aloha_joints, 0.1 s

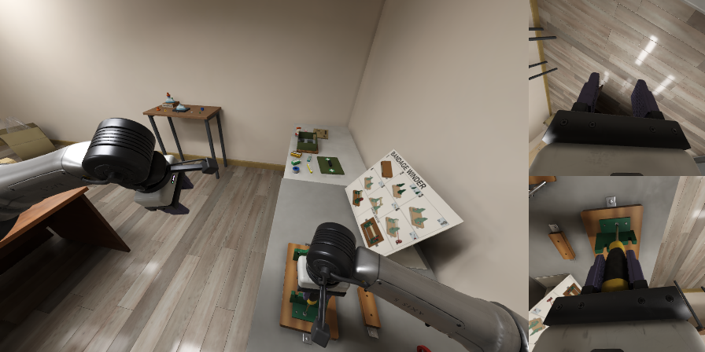R joints 86 16 -84 105 -92 96 -113, 442 19 189, 0 0 -100, -38 92 0, 30. L joints 121 73 -90 129 -87 100 -5, 404 352 369, 39 13 -91, -78 -48 -40, 52. Torso joints 350. Base. Head 29 37. Camera 236 42 654, 70 38 -60, 48 -88 0
[2.114, 1.274, -1.571, 2.256, -1.525, 1.752, -0.094, 0.55, 1.506, 0.271, -1.458, 1.841, -1.608, 1.677, -1.970, 0.32, 0.350, 0.000, 0.000, 0.000, 0.500, 0.645]

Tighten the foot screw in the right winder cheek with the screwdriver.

[2.114, 1.275, -1.571, 2.257, -1.525, 1.752, -0.094, 0.55, 1.497, 0.272, -1.458, 1.842, -1.613, 1.680, -1.651, 0.00, 0.350, 0.000, 0.000, 0.000, 0.500, 0.645]
